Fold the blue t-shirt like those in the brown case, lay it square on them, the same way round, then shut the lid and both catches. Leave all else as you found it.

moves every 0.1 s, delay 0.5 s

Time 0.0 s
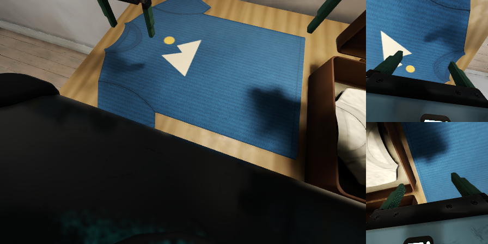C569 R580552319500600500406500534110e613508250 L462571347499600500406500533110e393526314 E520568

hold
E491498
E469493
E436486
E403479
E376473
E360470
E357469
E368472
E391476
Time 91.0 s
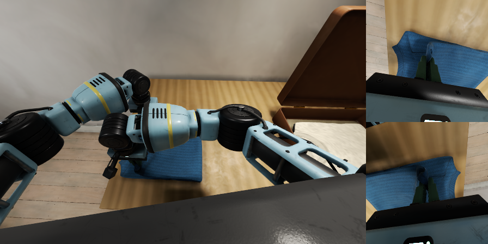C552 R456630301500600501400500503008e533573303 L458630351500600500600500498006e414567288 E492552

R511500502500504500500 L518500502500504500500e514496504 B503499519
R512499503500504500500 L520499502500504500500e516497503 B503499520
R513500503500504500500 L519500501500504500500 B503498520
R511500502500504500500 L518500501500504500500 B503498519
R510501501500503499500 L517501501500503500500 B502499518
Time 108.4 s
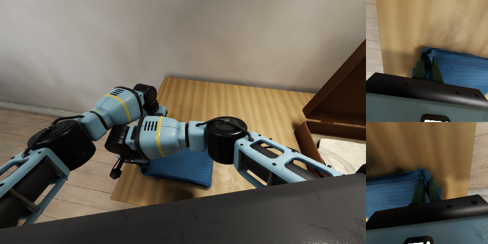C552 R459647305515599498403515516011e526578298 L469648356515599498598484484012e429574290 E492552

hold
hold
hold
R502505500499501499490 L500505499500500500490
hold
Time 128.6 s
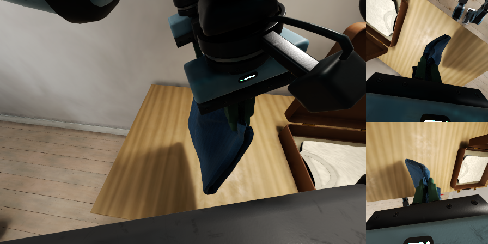C550 R514548340531595506593469517007e566501302 L523549288531595505407531482008e429491276 E492550

B497463482
B497462482
B497461482
B497461481
B497461481
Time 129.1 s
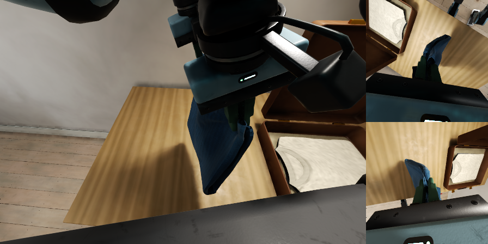C550 R514548340531595506593469517007e566501303 L523549288531595506407531482008e429491276 E492550

B498462482
B498462482
B498463483
B497464483
B497466484
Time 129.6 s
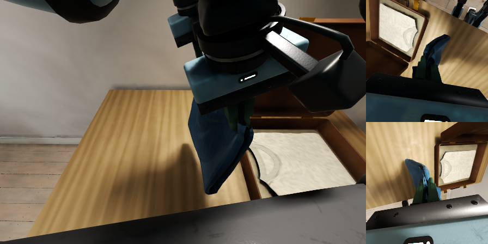C550 R514548340531595506594469517007e563501303 L523549288531595506407531482008e426491276 E492550

B498468484
B498469485
B498471487
B499474488
B499477489
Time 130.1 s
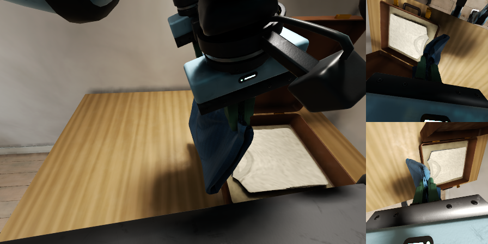C550 R514548340531595506593469517007e566501303 L523549288531595505407531482008e429491276 E492550

B499480490
B499483492
B499486493
B499489495
B499492496
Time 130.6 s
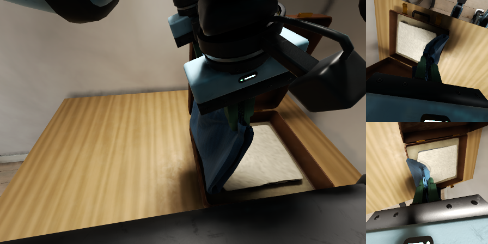C550 R514548340531595506593469517007e566501303 L522549288531595506407531482008e429491276 E492550

hold
hold
hold
hold
hold
